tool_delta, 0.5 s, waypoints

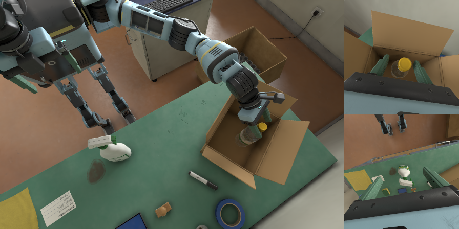R -311 394 263, 0 100 0, 86 0 51, 110. L 323 615 198, 55 71 -44, -61 -1 -79, 66. Camera 821, -1 93 37, 100 1 0

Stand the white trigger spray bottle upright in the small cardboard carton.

R500500500 L534521400492488489500
